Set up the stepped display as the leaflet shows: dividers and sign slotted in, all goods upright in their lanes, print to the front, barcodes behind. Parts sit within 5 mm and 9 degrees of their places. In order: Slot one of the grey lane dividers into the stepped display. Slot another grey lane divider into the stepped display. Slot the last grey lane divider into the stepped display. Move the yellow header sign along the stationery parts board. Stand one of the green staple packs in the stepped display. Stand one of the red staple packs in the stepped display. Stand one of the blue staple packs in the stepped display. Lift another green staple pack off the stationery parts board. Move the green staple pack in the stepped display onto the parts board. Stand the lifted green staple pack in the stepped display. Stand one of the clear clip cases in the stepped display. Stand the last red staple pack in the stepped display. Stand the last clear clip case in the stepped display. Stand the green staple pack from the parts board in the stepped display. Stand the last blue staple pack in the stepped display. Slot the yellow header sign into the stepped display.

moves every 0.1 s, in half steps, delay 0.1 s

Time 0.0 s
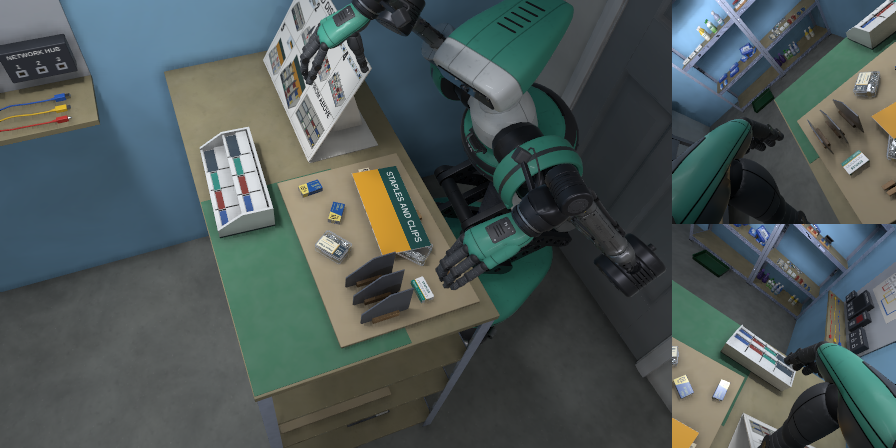C555 R505683474500600499404500472096t515488623i521606624m504606625r487607622l472604602e542692543 L566707379500600500596500529096t515512623i521394624m504394625r487393622l472396602e646722387

hold
R503494501 L503494501
R504484501e508484504 L504486501e507486502
R507472502e513468508 L505474502e512470504
R508460504499500503500e517454511 L507462502499500503500e517456505
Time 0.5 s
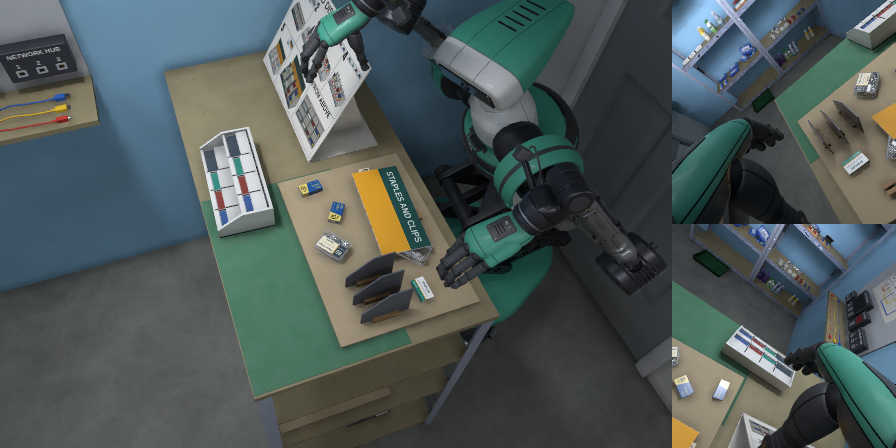C555 R505681474500600499404500472096t515488623i521606624m504606625r487607622l472604602e543691542 L567705379500600500596500528096t515512623i521394624m504394625r487393622l472396602e646720387

R506456504e517452507 L505456502e520448508
R503448501e523446500 L503448501e520434510
R502444499e526442495 L500446500e521428512
R502448499e523444498 L502450499e520432510
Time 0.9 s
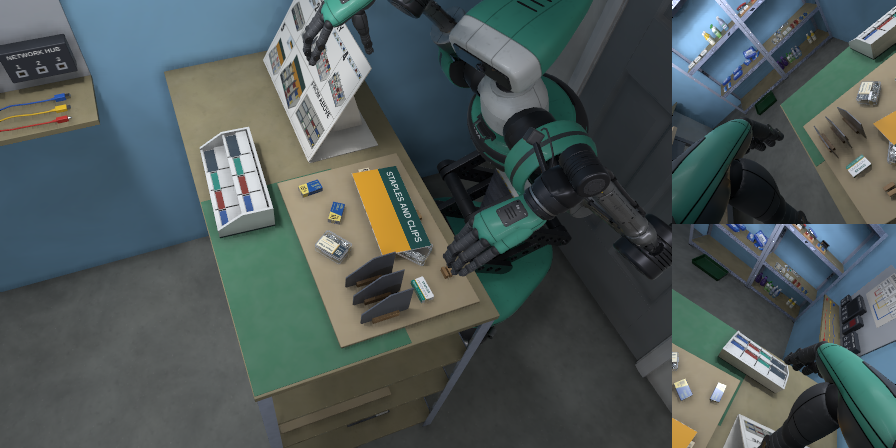C555 R506670474499600499404499471096t515488623i521606624m504606625r487607622l472604602e548680543 L568695380499600499596501528096t515512623i521394624m504394625r487393622l472396602e650708389

R500456500e518448504 L502454499e520440508
R500460500e517450505 L500458500501500502500e517444507
R498458501e517452500 L498458501e517444507
R500456500e518452498 L500456500e515442507
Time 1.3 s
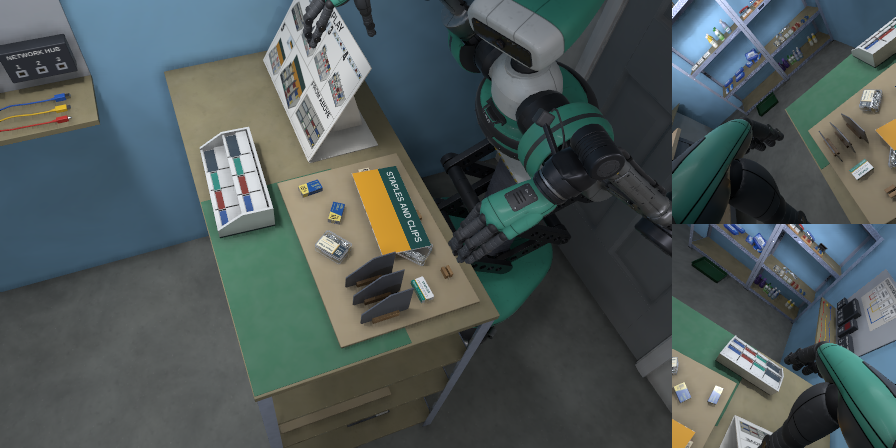C555 R507660474499600499404499471096t515488623i521606624m504606625r487607622l472604602e553668543 L568685380499600500596501528096t515512623i521394624m504394625r487393622l472396602e654694391

R500458500e515454499 L502458499e515444505
R500454500e518452498 L500456500e513440508
R498456501e518452498 L500458500e513440508
R498460501e518454496 L500458500e511442507
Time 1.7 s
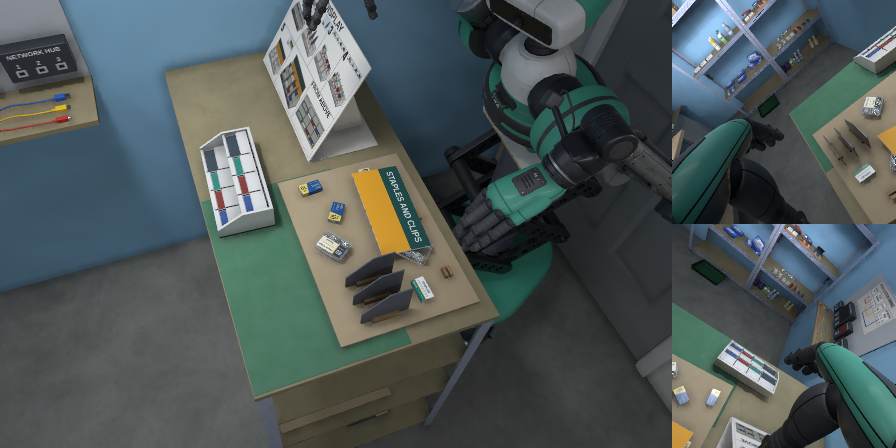C555 R506651474499600499404499472096t515488623i521606624m504606625r487607622l472604602e556658542 L568675380499600500596501528096t515512623i521394624m504394625r487393622l472396602e657681393

R497462499e514458497 L500462500e510448505
R499458498e519454493 L498458501e511444507
R498460501e517456494 L500460500e508446506
R498462501e515458495 L500462500e506448506
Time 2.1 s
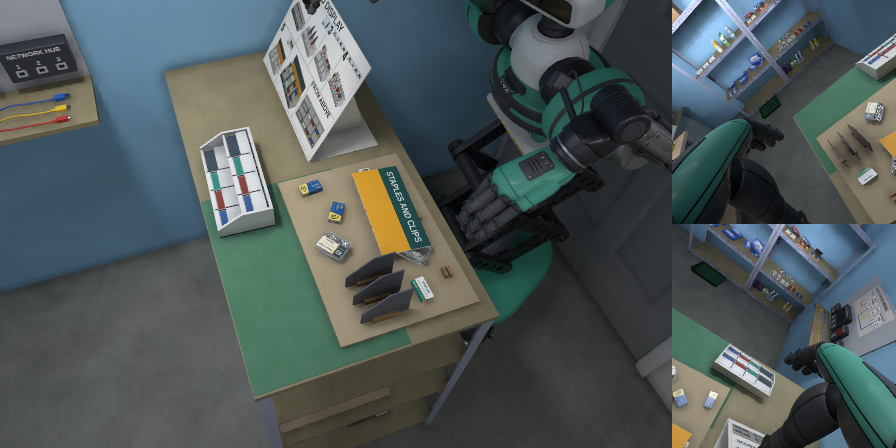C555 R506642474499600499404499472096t515488623i521606624m504606625r487607622l472604602e560648541 L567667380499600500596501528096t515512623i521394624m504394625r487393622l472396602e660669394

R497460499e518458490 L498460501e506446506
R497460499e519458489 L497460499e506446506
R498462501e518460490 L499462498500500500500e504450505
R497466499500500500500e514464491 L500466500e503454503
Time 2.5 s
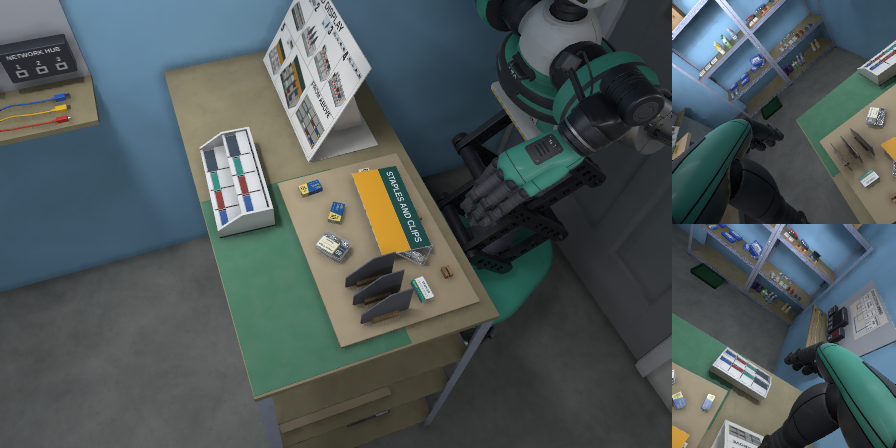C555 R506634474499600499404499472096t515488623i521606624m504606625r487607622l472604602e564639539 L567659379499600500596501528096t515512623i521394624m504394625r487393622l472396602e661657396

R497466499e515462488 L498464501e503452503
R497468499e514462491 L497466499499498498500e503454503
R498476501e504466501 L499474498e504462501
R498484501500500500500e498476505 L498486501500500500500e504476499
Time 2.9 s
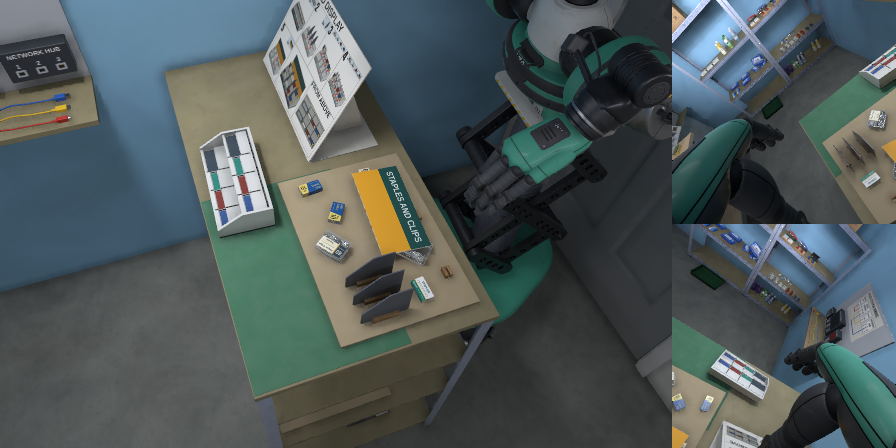C555 R505627474499600499404499472096t515488623i521606624m504606625r487607622l472604602e568631537 L567651379500600500596500529096t515512623i521394624m504394625r487393622l472396602e662647397

R498494501e496488501 L498496501e502492495
R497500499e499496498
Re501500497
R502496499500500500500 L500496500
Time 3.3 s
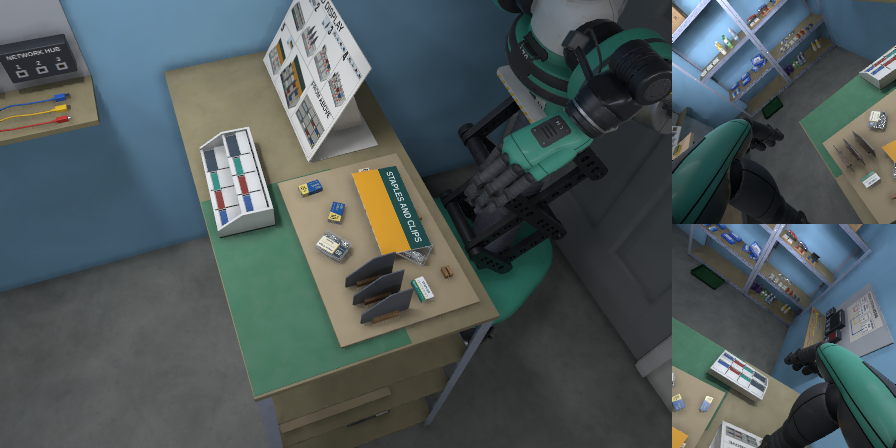C555 R504627474500600499404499472096t515488623i521606624m504606625r487607622l472604602e567628538 L566651379500600500596500528096t515512623i521394624m504394625r487393622l472396602e662645396

hold
hold
R501500497497500499500
R501508485495498498500
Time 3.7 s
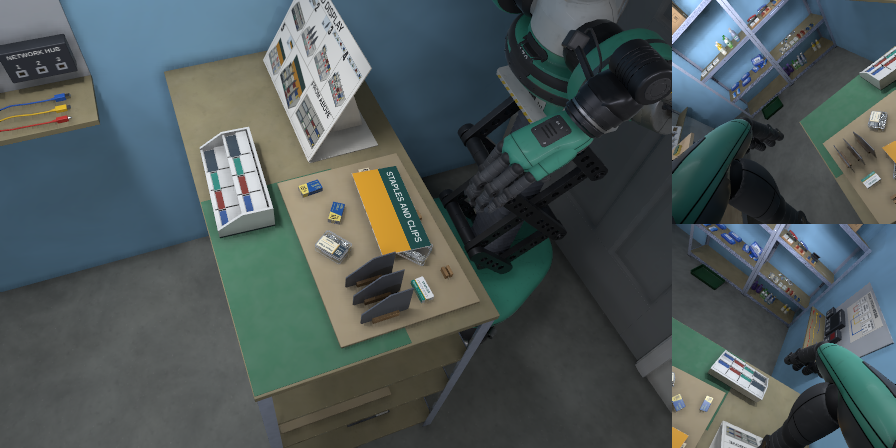C555 R505626474500600499404500472096t515488623i521606624m504606625r487607622l472604602e568628537 L566651379500600500596500528096t515512623i521394624m504394625r487393622l472396602e662645396

R502516470490496495500
R505524454482494491500
R510530437474492488500e483514506
R514538425468492482500e481516507
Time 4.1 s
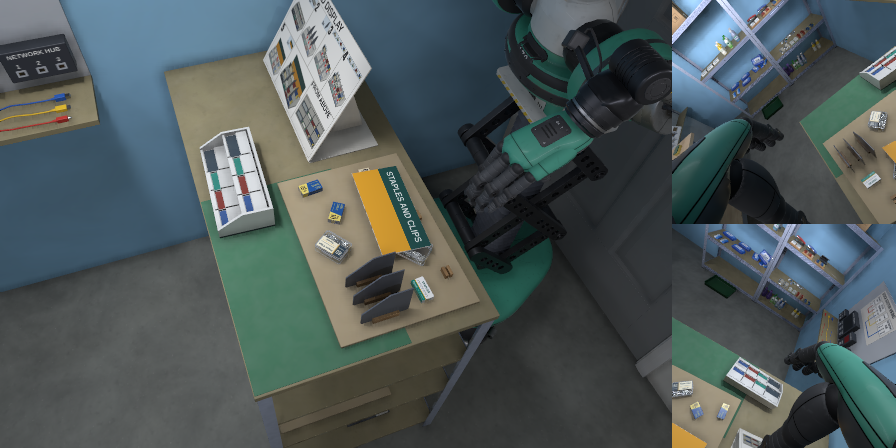C555 R506631465505599489405501468096t515488623i521606624m504606625r487607622l472604602e566630537 L566651379500600500596500528096t515512623i521394624m504394625r487393622l472396602e662645396

R525544415463492475500e478522504
R534548405457494469500e472528504
R544548397452496460500e470534506
R554546396450498448500e472538504
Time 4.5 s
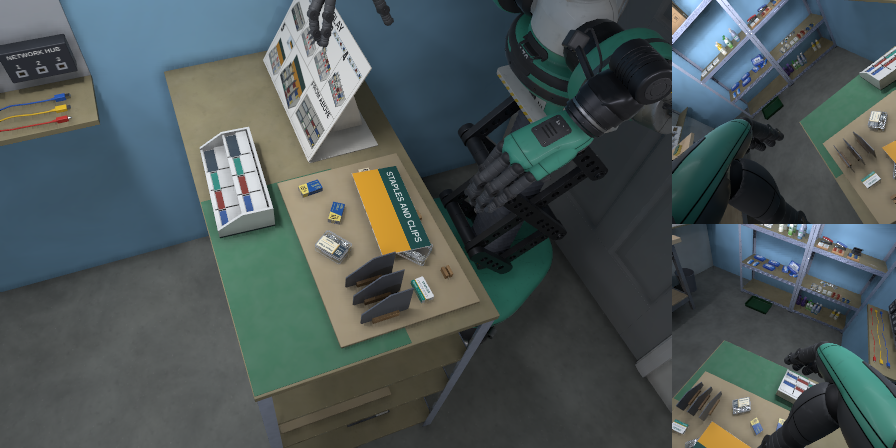C555 R513640445525590464408510462096t515488623i521606624m504606625r487607622l472604602e562635537 L566651379500600500596500528096t515512623i521394624m504394625r487393622l472396602e662644396

R563544397448502436500e472542504
R570538403445506424500e467548508
R569530412447512411500e467552509
R560524424453516398500e472556510
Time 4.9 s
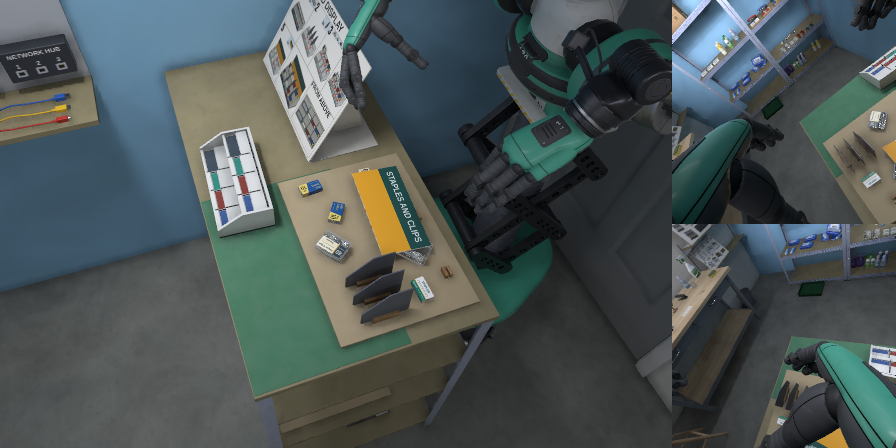C555 R528647423559548435419538455096t515488623i521606624m504606625r487607622l472604602e556644538 L566651379500600500596500528096t515512623i521394624m504394625r487393622l472396602e662645396

R545524435459522385500e472560506
R528530448466528374500e472564512
R511544458473532363500e474564511
R497566463483536355500e482564509
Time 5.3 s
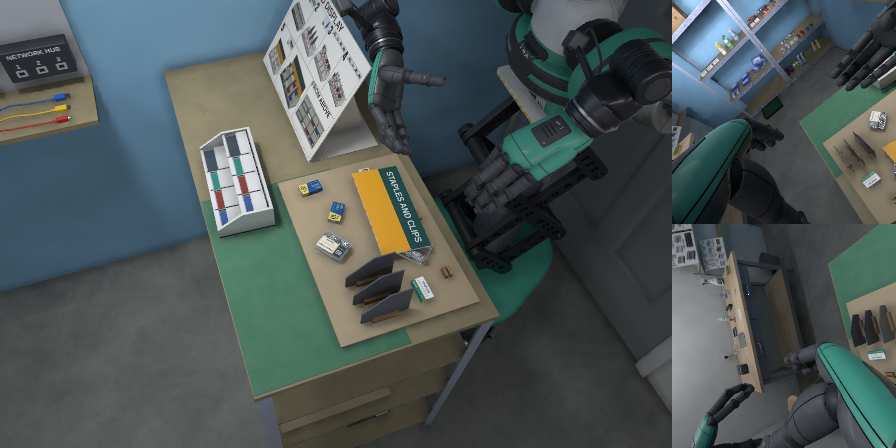C555 R536650409555474421463577449096t515488623i521606624m504606625r487607622l472604602e550656539 L566650379500600500596500528096t515512623i521394624m504394625r487393622l472396602e662644396

R496606465497538346500e485574501
R507636466506540343500e493570492
R522662473517544345500
R527656486523546354500
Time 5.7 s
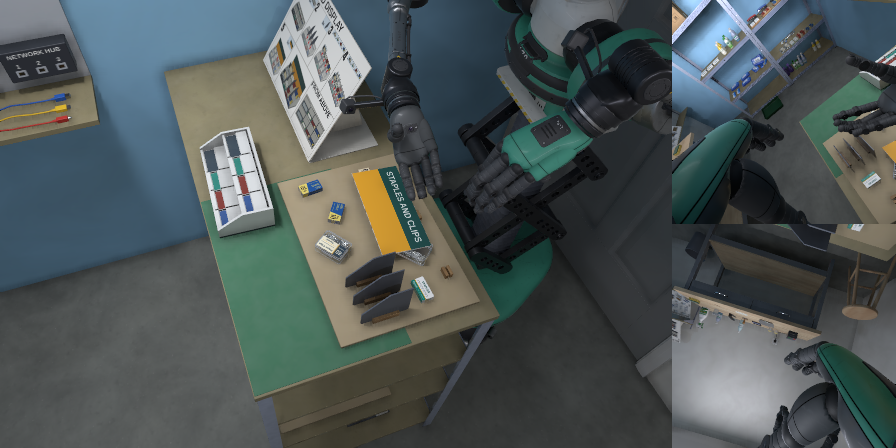C555 R533673402480451415540574447096t515488623i521606624m504606625r487607622l472604602e547670539 L566651379500600500596500528096t515512623i521394624m504394625r487393622l472396602e662645396

R513630502522550369500
R493596515520550389500
R479570524519548404500
R478556529518546413500e502500495
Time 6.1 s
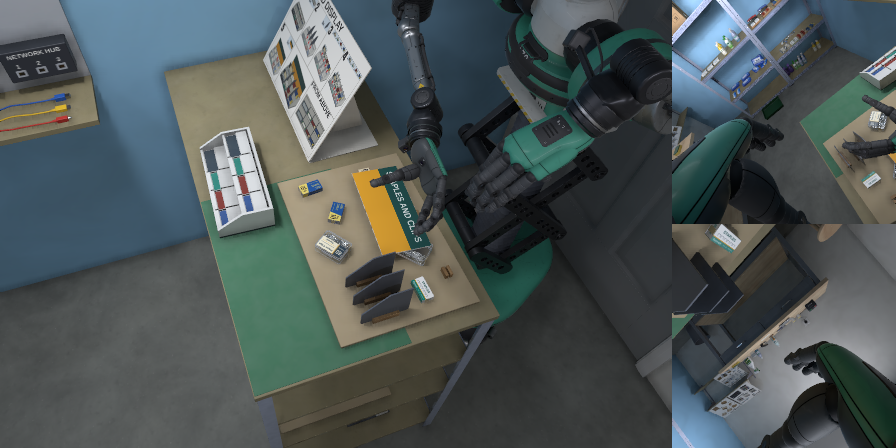C555 R533701404429508430569529433096t515488623i521606624m504606625r487607622l472604602e548678537 L567650379500600500596500528096t515512623i521394624m504394625r487393622l472396602e662644397

R490550533520542419500
R506548534521538422500
R520542533521534429500
R531538534522528435500e501500497
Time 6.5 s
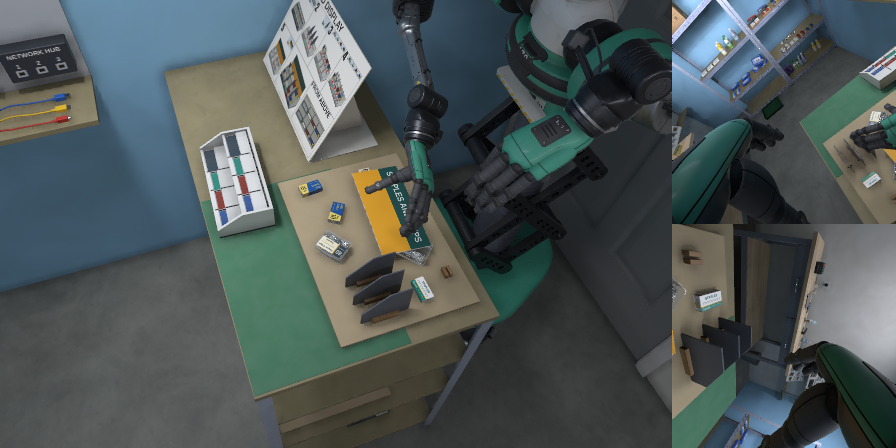C555 R532714412432560458554503416096t515488623i521606624m504606625r487607622l472604602e548678536 L566651379500600500596500528096t515512623i521394624m504394625r487393622l472396602e662644396

R537530533520524442500e500498500
R540522530519520447500e501498497
R541518526519516453500e502498495
R540512522518514460500e502498495
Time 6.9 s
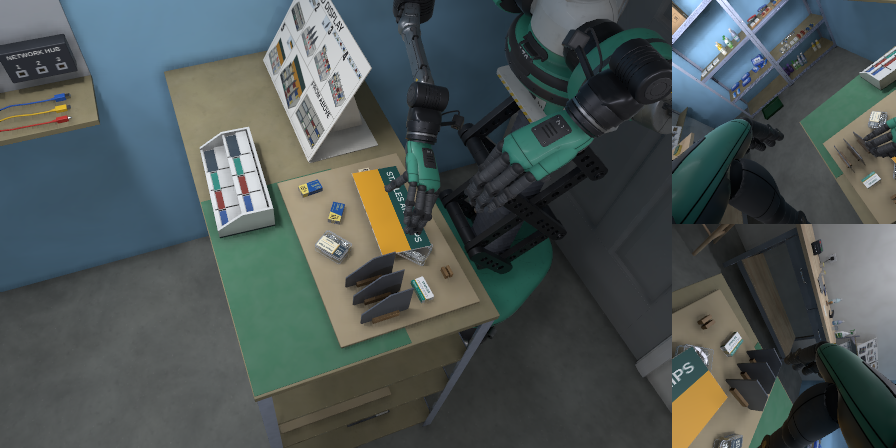C555 R541722419458588478539496408096t515488623i521606624m504606625r487607622l472604602e549678535 L566650379500600500596500528096t515512623i521394624m504394625r487393622l472396602e662644396

R535508520514510467500e501500496
R529502515512508474500
R521502512509506482500
R513500508504502488500
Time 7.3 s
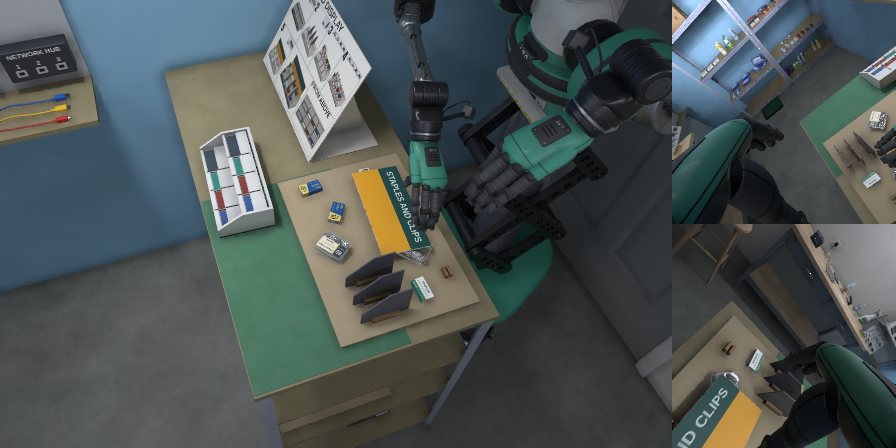C555 R549724423477597490531498405096t515488623i521606624m504606625r487607622l472604602e549678535 L566651379500600500596500528096t515512623i521394624m504394625r487393622l472396602e662644396

R506500504502500495500
hold
hold
R500498500500500500500
R502498499e500474500
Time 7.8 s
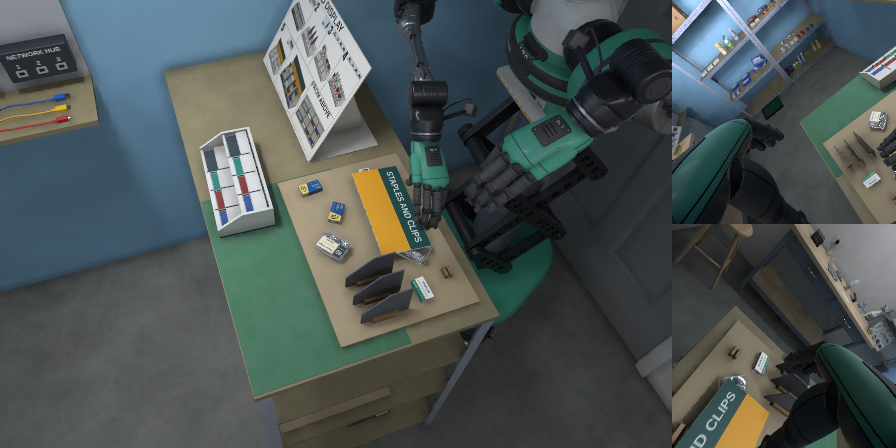C555 R550724424481598492531498405096t515488623i521606624m504606625r487607622l472604602e549678535 L566651379500600500596500528096t515512623i521394624m504394625r487393622l472396602e662644397

Re502444499
Re506426500
Re511428496
Re516432492
